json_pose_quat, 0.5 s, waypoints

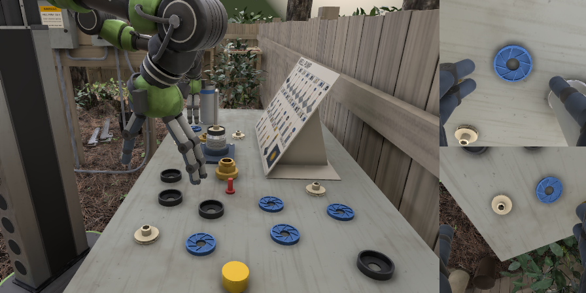R 600 -221 145, 0 0 -100, 100 0 0, 126, tips 0 -75 146, 12 74 147, -12 74 147. L 351 339 55, 0 0 -100, -43 90 0, 79, tips 0 49 146, 12 -48 147, -12 -48 147. Base. Camera 887 -604 365, -39 84 -37, 91 42 1
{"right": {"position": [0.600, -0.221, 0.145], "rotation": [0.001, -0.707, -0.707, 0.001], "gripper": 0.126, "thumb": [0.000, -0.075, 0.146], "index": [0.012, 0.074, 0.147], "middle": [-0.012, 0.074, 0.147]}, "left": {"position": [0.351, 0.339, 0.055], "rotation": [0.001, -0.221, 0.975, -0.002], "gripper": 0.079, "thumb": [0.000, 0.049, 0.146], "index": [0.012, -0.048, 0.147], "middle": [-0.012, -0.048, 0.147]}, "base": [0.000, 0.000, 0.000]}

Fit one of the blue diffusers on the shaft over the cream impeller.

{"right": {"rotation": [0.000, -0.707, -0.707, 0.000]}, "left": {"position": [0.350, 0.339, 0.043], "gripper": 0.069, "thumb": [0.000, 0.041, 0.146], "index": [0.012, -0.040, 0.147], "middle": [-0.012, -0.041, 0.147]}}
